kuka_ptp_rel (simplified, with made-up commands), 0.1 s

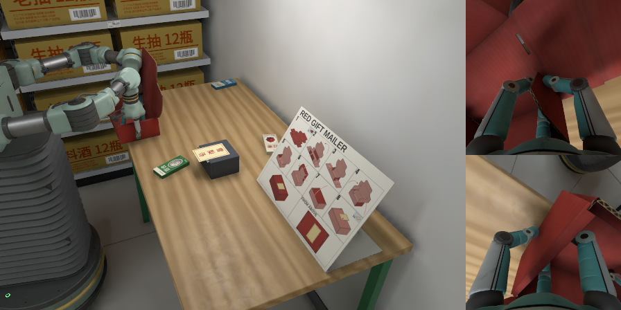R joints 96 5 -93 74 -118 107 111, 534 35 27, 1 1 -100, -25 97 1, 19, tips 0 -17 146, 19 11 146, -10 10 149. L joints 87 44 -82 90 -129 125 106, 506 266 16, -15 -4 -99, -23 97 0, 0, tips 0 7 142, 1 -6 140, -9 -4 144. Torso joints 224. Base. Camera 680 -1291 828, 15 80 -58, 98 -18 0

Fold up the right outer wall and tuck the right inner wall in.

R: GRIP(9.9)
R: SET_thumb({thumb_x 0.0, thumb_y 8.7, thumb_z -6.2})
R: SET_index({index_x -11.0, index_y -6.7, index_z -10.4})
R: SET_middle({middle_x 10.6, middle_y -5.4, middle_z -13.0})
L: PTP_REL {A1 -0.01, A2 0.04, A3 0.02, A4 0.05, A5 0.00, A6 0.00, A7 0.02}
L: GRIP(20.6)
